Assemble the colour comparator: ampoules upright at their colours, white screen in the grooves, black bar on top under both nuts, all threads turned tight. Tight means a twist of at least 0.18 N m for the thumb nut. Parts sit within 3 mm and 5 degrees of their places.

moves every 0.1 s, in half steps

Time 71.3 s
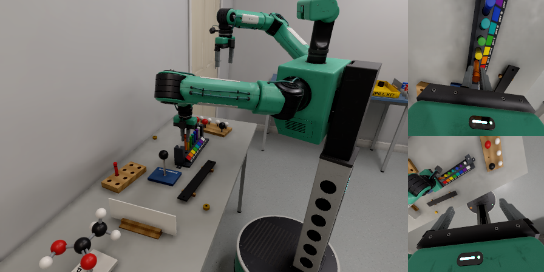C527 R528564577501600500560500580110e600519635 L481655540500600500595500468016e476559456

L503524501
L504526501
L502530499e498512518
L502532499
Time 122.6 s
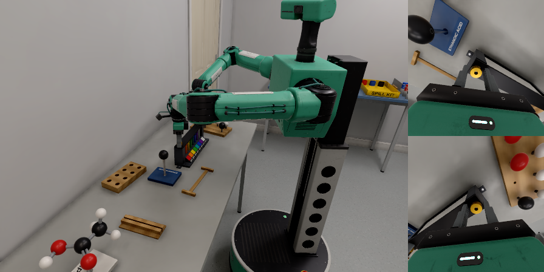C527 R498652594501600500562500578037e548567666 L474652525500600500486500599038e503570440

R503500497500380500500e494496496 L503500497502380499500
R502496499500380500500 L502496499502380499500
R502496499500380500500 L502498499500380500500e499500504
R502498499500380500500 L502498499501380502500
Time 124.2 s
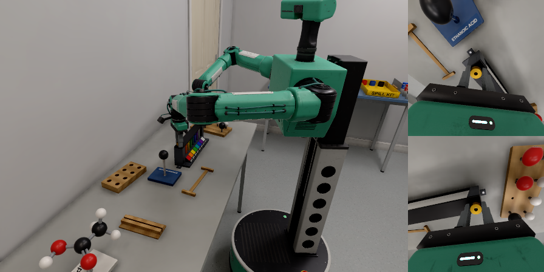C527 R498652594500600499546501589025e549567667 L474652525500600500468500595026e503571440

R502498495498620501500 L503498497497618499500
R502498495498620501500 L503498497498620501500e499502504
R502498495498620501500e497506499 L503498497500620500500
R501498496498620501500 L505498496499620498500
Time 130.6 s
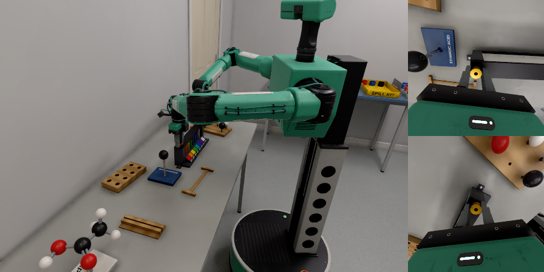C527 R498652594500600500598500520025e549568667 L474653525500600500554500584026e503571440

R501498496497620503500 L503498497498620501500
R501498496497620503500e500504500 L503498497498620501500
R501498496499620503500 L502498495497620499500
R501498496498620501500 L502498495497620499500e499500504
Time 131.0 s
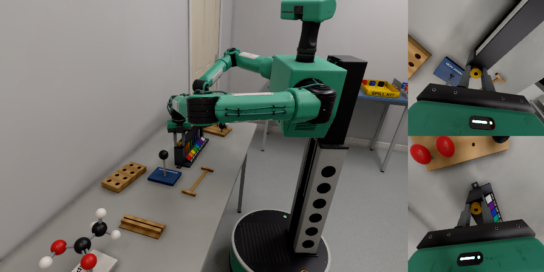C527 R498652594499600500578501437025e549569667 L474653525500600500599500512026e503572440

R501498496499620503500 L502498495498620501500
R501498496501620502500e492504494 L502498495500618500500
R501498496500620500500 L501498496500618500500
R499498496498620501500 L501498496500620500500e499502503
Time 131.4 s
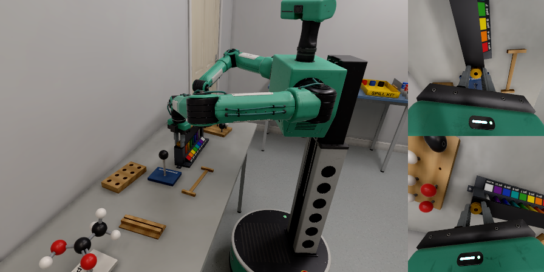C527 R498652594500600501500501400025e549571667 L474653525500600500572500430026e503572439

R499498498499620503500 L501498496498620501500
R499498498501618502500e495506498 L501498496498618501500
R501498497500620500500 L501498496500618500500
R501498497498620501500e497504499 L501498496500620500500e499500503
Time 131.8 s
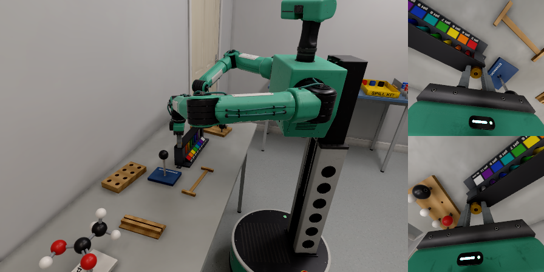C527 R498652594501600501422501437025e549572667 L475653525500600501491501400026e503573439

R501498497498620501500 L501498496498620501500
R501498497500620500500 L501498497498620501500
R501498497500612500500e497504499 L501498497498612501500e499500503
R501498497500570500500 L501498497500572500500
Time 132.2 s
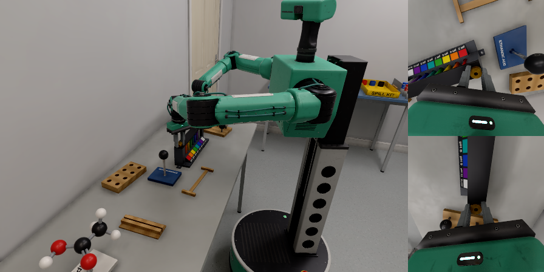C527 R498652594501600500402501519025e549573667 L474653525500600501418500443026e503572439

R501498497500526500500
hold
hold
R501498497500450500512 L501498497500454500512
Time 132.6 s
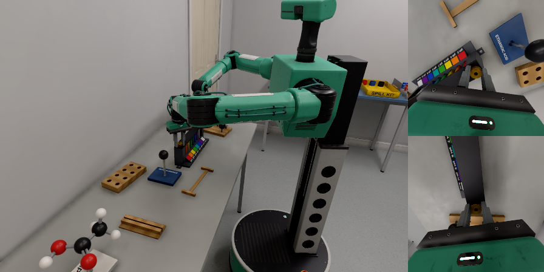C527 R498652594502600500405501530025e549573667 L474653525500600501412500452026e503572439

R501498497498402501500 L501498497500406500500
R504498499498384501500e497494499 L501498497500388500500e499500504
R504498499500384500500 L504498499500388500500
R502498499500384500500 L504496499500388500500e498498505
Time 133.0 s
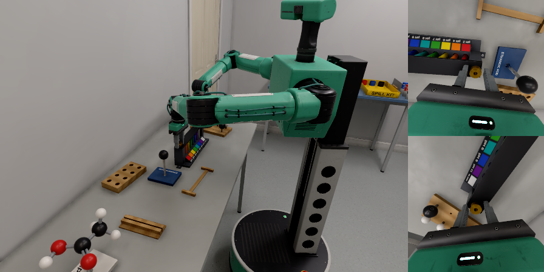C527 R498652594501600500411501454037e549572667 L474653525500600500469500405038e503572439

R501498497500382500500 L503498497500386500500
R501496497500382500500e495494498 L501498497500386500500e498500505
R501498497500382500500 L502500499500388500500
R502498499500382500500 L502498499500386500500e498498505
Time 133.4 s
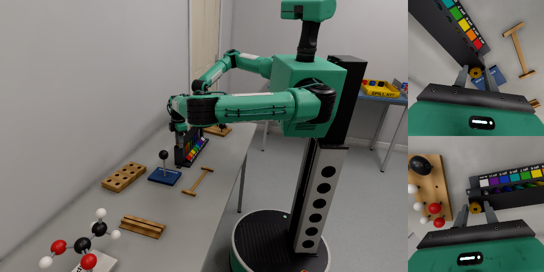C527 R498652594501600500479500402037e549571667 L474653525500600500550500413038e503572440

R504498499500382500500 L503498497500386500500
R503496497498384501500e497492497 L501496497501388502500e499498503
R503498497500384500500 L501498497501388502500
R501498497500382500500 L502498499500388500500e498500505
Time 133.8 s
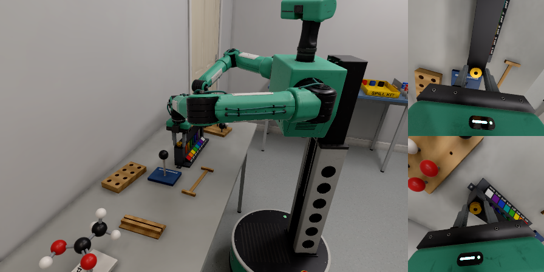C527 R498652594501600500561499421037e549570667 L474652525500600500598500480038e503571440

R502498499500382500500 L502500499500386500500
R500498500498384501500 L502498499500386500500
R502498499500382500500e497496497 L503498497500388500500e499496503
R501498497500382500500 L503498497500388500500
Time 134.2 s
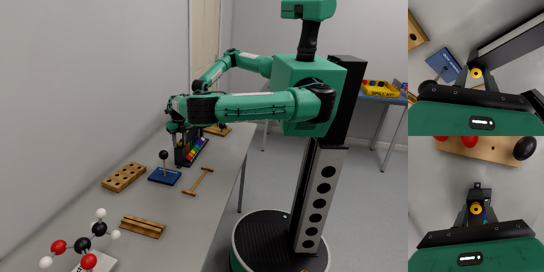C527 R498653594501600500600499496037e549570667 L474653525501600500581500559038e503571440

R503496497500382500500 L501498497501386502500e499496504
R501496497500382500500 L502498499501386502500
R502498499500382500500e494492496 L504498499500388500500e498498507
R502500499500382500500 L504498499502386499500
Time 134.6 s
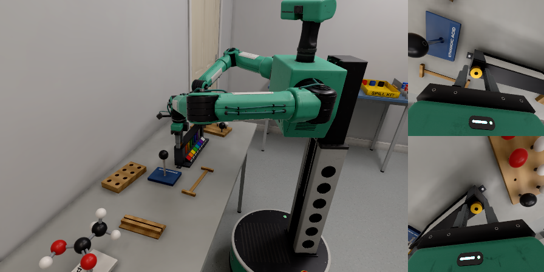C527 R498652594501600500575499566037e548569666 L474653525500600500520500598038e503570441

R501498497500382500500 L501498497503386501500e500500500
R503498497500382500500 L501500497500386500500
R503496497500384500500e495494498 L501498497500394500500e501498504
R502498499500384500500 L504498499500434500500
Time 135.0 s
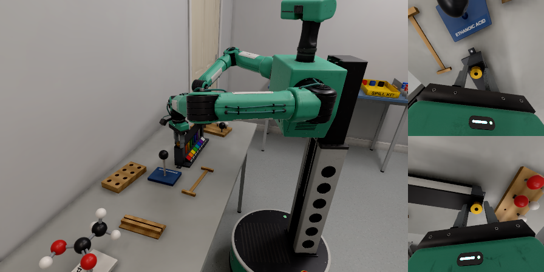C527 R498652594501600500497500600037e548568666 L474653525501600500440501580038e503569441

R501498497500390500500
R502498499500430500500
hold
hold
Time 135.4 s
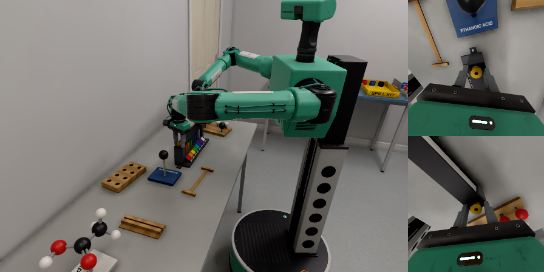C527 R498652594501600500438501579037e548568666 L475653525501600500426501567038e503569441

hold
R503498497500500500481 L501498497500500500481
hold
hold
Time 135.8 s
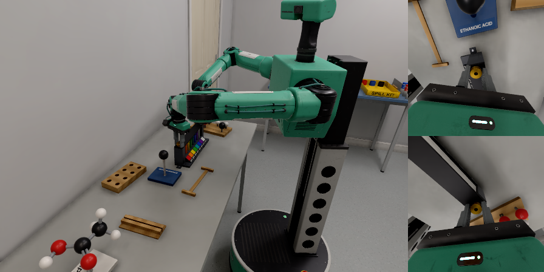C527 R498652594501600500439501579026e548568666 L474653525501600500426501567028e503569441

hold
R503498497500526500492e494496496 L504498499500524500500
R503498497500572500500 L504498499500568500500
R503498497500606500500 L503498497500602500500e500506500
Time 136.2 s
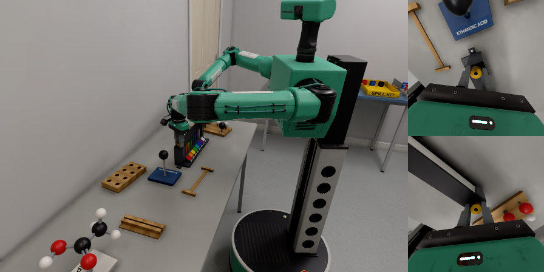C527 R498652594501600499459501591025e548567666 L474653525501600500443501582027e503569441

R503498497498618501500 L503498497500612500500
R503498497498620501500e500504500 L503498497500614500500e500504500
R503498497498618501500 L503498497499614498500
R502498495498618501500 L503498497499612498500e499502504
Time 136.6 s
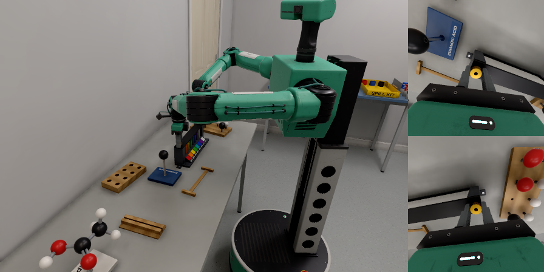C527 R498652594501600499544500590025e549568667 L474653525500600500524500597027e503570440

R502498495498618501500e501504502 L503498497500612500500
R502498495499618503500 L503498497500614500500
R502498495499618503500 L503498497498614501500
R501498496497618503500e500504500 L501498497498612501500
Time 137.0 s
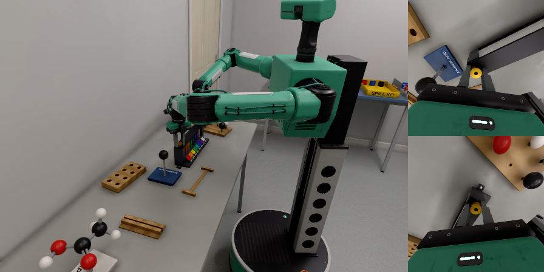C527 R498653594500600500594500534025e549570667 L474653525500600500583500556026e503571440

R501498496497618503500 L501498497500612500500
R501498496499618503500 L501498497500612500500e499502504
R501498496499620503500e497510497 L501498497500614500500
R501498496499620503500 L501498497498614501500
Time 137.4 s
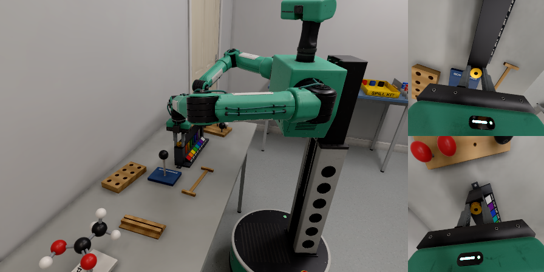C527 R498653594500600500580500440025e549570667 L474653525500600500594500466025e503571440

R501498496499618503500 L503498497498614501500e499506503
R501498496499618503500 L503498497500612500500
R501498496499618503500 L503498497499612498500e499502503
R501498497499618503500 L503498497497614499500
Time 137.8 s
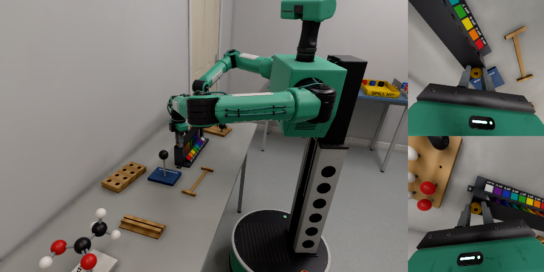C527 R498653594500600501516501401025e549572667 L474653525500600500548501412025e503572440

R501498497501620502500e495504498 L503498497498616501500e499500504
R501498497500622500500 L503498497500608500500
R501498497500622500500 L501498497500592500500
R501498497500612500500e497508499 L501498497500580500500e496502501
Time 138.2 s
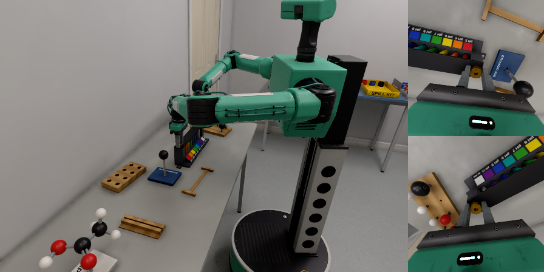C527 R498653594501600501426501432027e549573667 L474653525500600500464500407027e503572439

R501498497500594500500 L501498497500576500500
R501498497500582500500 L503498497500576500500
R501498497500578500500e494500496 L501498497500578500500
R501498497501576502500 L501498497500560500500
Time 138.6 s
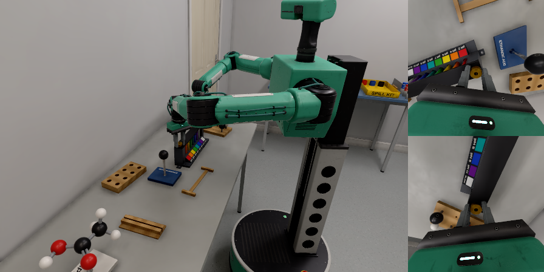C527 R498653594501600501402501482028e549574667 L474653525500600501424500435028e503572439

R502498499501576502500 L501498497500530500500
R502498499500558500500
R502498499500528500500
R503498497500510500500
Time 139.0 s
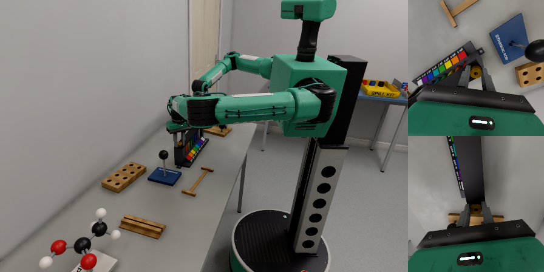C527 R498653594501600501404501528026e549575667 L474653525500600501412500452026e503573439

hold
hold
R501498497500502500529 L501498497500500500529
hold
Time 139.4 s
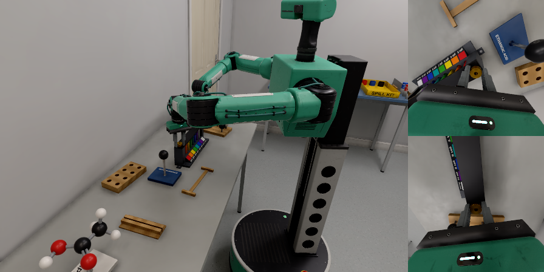C527 R498653594501600501404501529027e549575667 L474653525500600501412500452039e503573439

hold
R502498499500502500500
R504486499 L504486499
R504464499 L503464497
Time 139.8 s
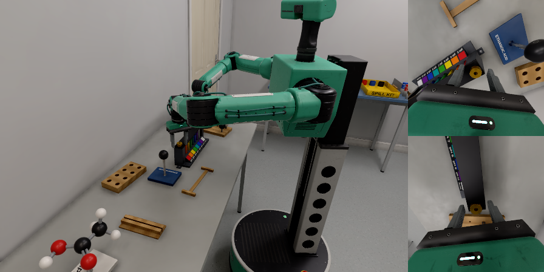C527 R498652594501600500405501530055e550575667 L474652525500600501412501452055e503572439

R510438505500498500500 L509438490500498500500e503462490
R522418516500496500500e527466518 L521418480500494500500e502470493
R536414530500492500500 L534414465500492500500e514452455
R551426544500488500500 L548426448500488500500e519448445
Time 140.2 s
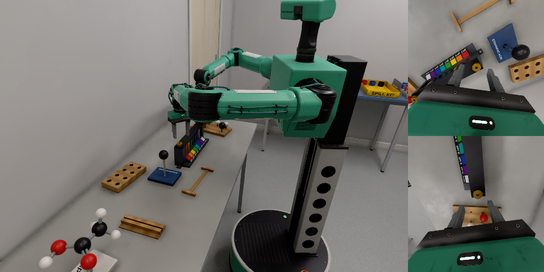C527 R501639597501600500404501528055e557568671 L477639523500600500414500449055e505563433

R554446545500486500500 L551444446500488500500
R545462538500488500500 L543462458500490500500
R527478523 L524478473
R509490508 L510492486499498498500
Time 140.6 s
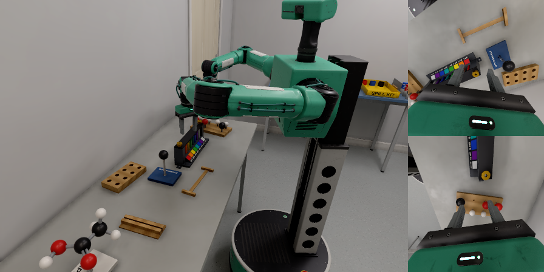C527 R511628606501600500402501519055e570567677 L487628513500600500418500443055e509557423

R502496499
hold
hold
hold
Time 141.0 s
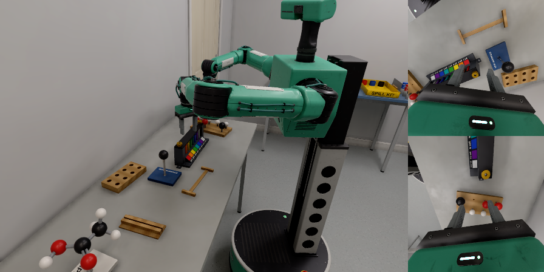C527 R511628606501600500402501519055e570567677 L487628512500600500418500443055e509557423

hold
L502498499
hold
hold
